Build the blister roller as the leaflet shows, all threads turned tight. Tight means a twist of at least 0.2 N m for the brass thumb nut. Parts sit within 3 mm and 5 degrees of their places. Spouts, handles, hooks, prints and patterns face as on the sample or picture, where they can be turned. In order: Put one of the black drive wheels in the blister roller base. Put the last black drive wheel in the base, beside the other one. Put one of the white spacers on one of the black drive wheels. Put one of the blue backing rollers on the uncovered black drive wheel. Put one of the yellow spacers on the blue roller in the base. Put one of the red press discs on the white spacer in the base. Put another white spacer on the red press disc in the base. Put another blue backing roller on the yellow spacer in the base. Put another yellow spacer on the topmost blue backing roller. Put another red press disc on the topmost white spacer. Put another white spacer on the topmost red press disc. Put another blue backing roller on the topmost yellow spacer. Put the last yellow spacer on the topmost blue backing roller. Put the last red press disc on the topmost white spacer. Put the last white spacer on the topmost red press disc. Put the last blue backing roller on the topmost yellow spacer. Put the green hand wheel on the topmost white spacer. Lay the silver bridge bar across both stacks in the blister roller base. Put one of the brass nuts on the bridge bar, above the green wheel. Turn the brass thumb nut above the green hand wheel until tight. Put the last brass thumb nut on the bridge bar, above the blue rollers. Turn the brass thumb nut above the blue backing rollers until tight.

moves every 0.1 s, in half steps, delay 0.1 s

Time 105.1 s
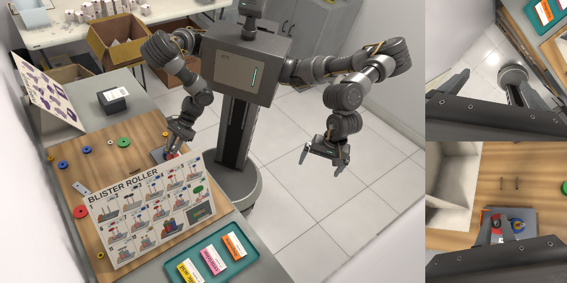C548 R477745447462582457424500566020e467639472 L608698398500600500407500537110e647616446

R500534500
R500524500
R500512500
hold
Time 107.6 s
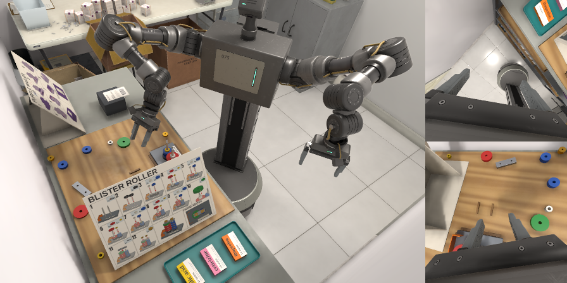C548 R438740452467582454418500558053e420643501 L608698398500600500407500537110e647616446

R391526521498492501500e408588638
R393528520500492500500
R391526518500490500500
R393528517500490500500
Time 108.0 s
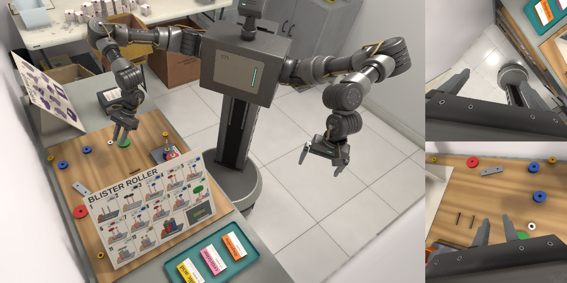C548 R416745456470582452415500553028e400660527 L607698398500600500407500537110e647617447

R393532517498492501500
R396536518498492501500e487534577
R396538518498490501500e491536564
R402538516500490500500e494540552
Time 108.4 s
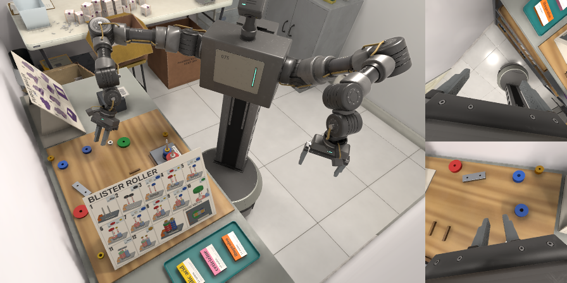C548 R397751459472582450413500549028e395669547 L607698398500600500407500537110e647616447

R412540517500492500525e496534534
R436536510e499524516
R460530505e499512503
R487516502e500508500
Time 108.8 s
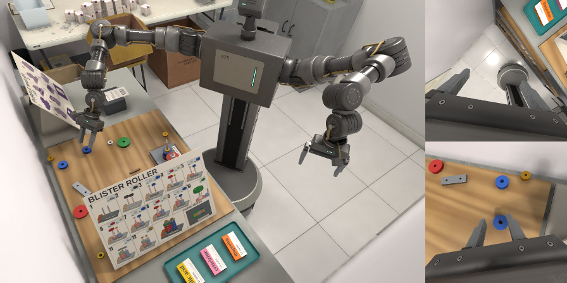C548 R378760462475582449410500544051e394676554 L607698398500600500407500537110e647616446

Re500502500
hold
hold
hold
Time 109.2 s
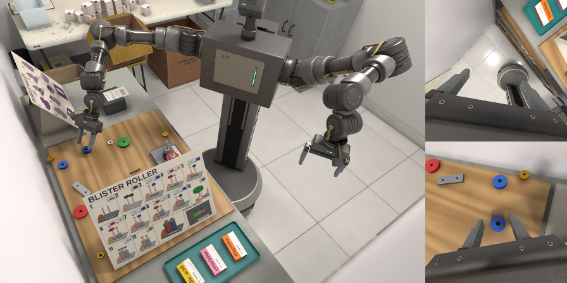C548 R377761462475582449410500544053e394677554 L608698398500600500407500537110e647616446

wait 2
R501510497
R501520497500498500500
R500530500
R498530501
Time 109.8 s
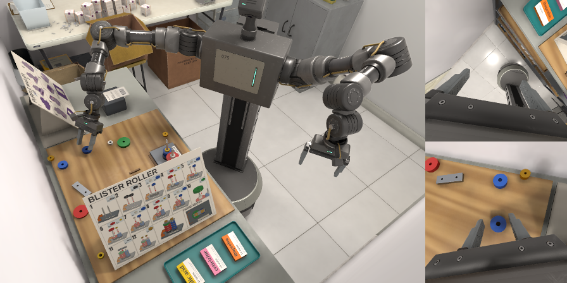C548 R378763462475582449410500544053e394677553 L608698398500600500407500537110e647616446

R500526500
R500518500
hold
R500502500
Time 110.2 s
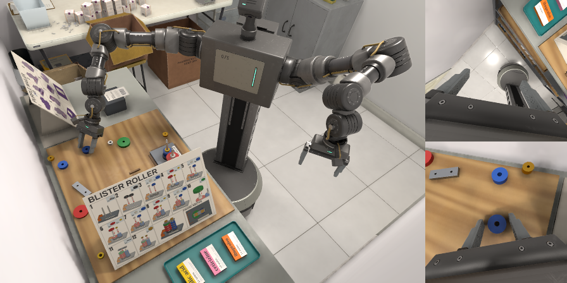C548 R377768461475582448410500543053e394679552 L607698398500600500407500537110e647616446

hold
R500500500500500500460
R500500500500500500460
R500500500500500500460
R500500500500500500460
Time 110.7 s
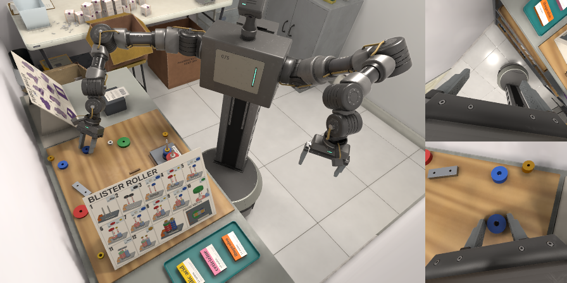C548 R377769462475582448410500543040e394680552 L607698398500600500407500537110e647616446

hold
hold
R503492501
R504480499500498500500
R521466498500492500500
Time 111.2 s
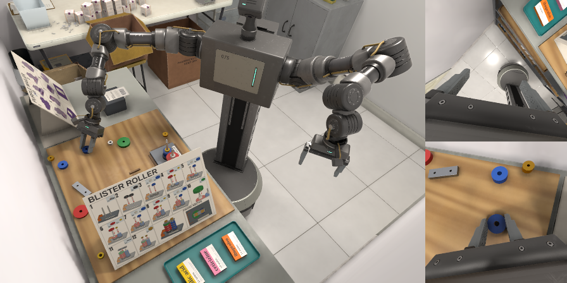C548 R378768462475582448410500543036e394679552 L607698398500600500407500537110e647616446

R544456497500480500500
R567452495500468500500
R579454495500462500500
R585460493500460500500
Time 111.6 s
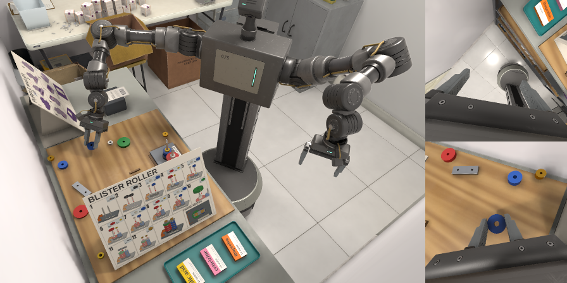C548 R387759461483582445404500529036e394677556 L607698398500600500407500537110e647616446

R585462493500460500500e501484509
R586466495502458499500e501482504
R586466495502458499500e501484497
R586468495500460500500e501484494
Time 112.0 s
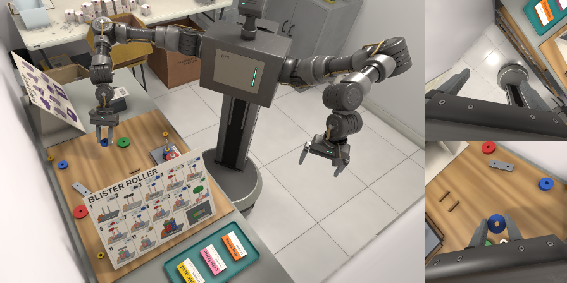C548 R404752460499582443400499501036e394674558 L607698398500600500407500537110e647616446

R586468495499460498500
R586470495499460498500
R588470493502458499500
R586472495500458500500
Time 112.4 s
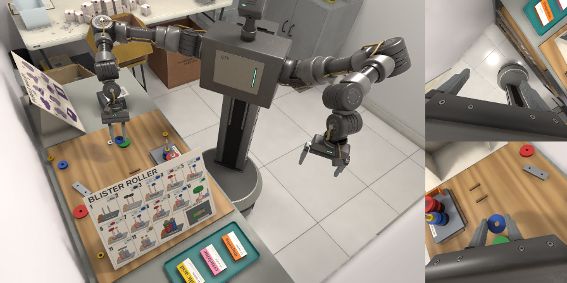C548 R421746459515582444404500474036e394671556 L607698398500600500407500537110e647617447

R586472495500458500500
R587474496500460500500
R584474496502460499500
R584474496502460499500
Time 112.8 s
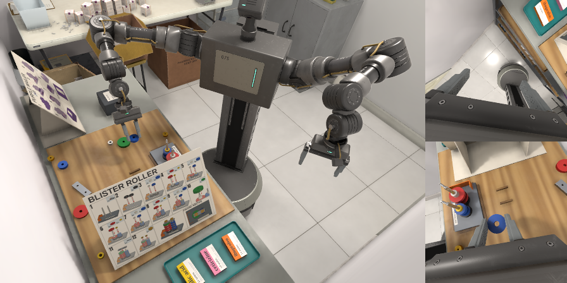C548 R439740459529582451415499448036e395668549 L607698398500600500407500537110e647617447

R584476496500460500500e508474448
R587478496500458500500e509476446
R585482497499458498500e514476442
R583486497501460497500
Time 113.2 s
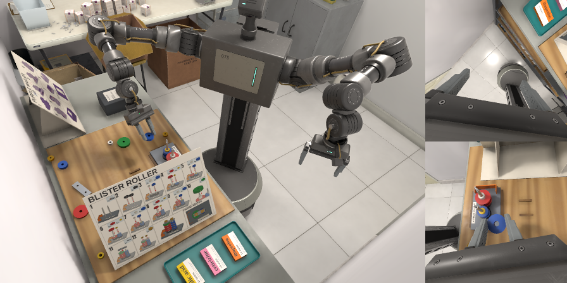C548 R456736458542582462433499426036e396664539 L607698398500600500407500537110e647616446

R580488496500462500500
R567496498500468500500
R548506499500478500500
R526510499500488500500
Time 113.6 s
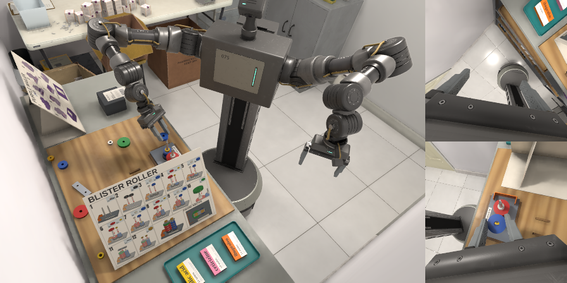C548 R469734458550582472451500413036e400660527 L608698398500600500407500537110e647616446

hold
hold
R498498501499500498500
hold
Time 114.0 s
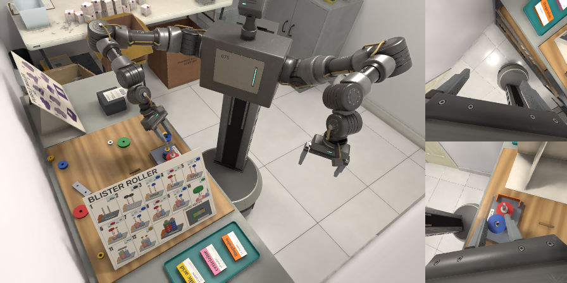C548 R472735458551582475456500410036e401661524 L607698398500600500407500537110e647616446

hold
R500506500
R502510499
R503516501
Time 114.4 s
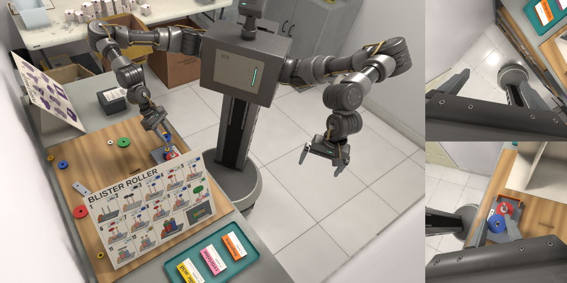C548 R472736458552582475456500410036e401661524 L608698398500600500407500537110e647616446

R501518502
R498524501
R497528499
R500536500
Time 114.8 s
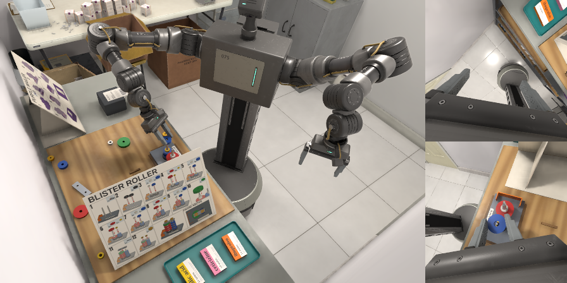C548 R472739458552582475456500410036e401663523 L608698398500600500407500537110e647616446

R500542500
R500546500e502520489
R500544500
R501536502
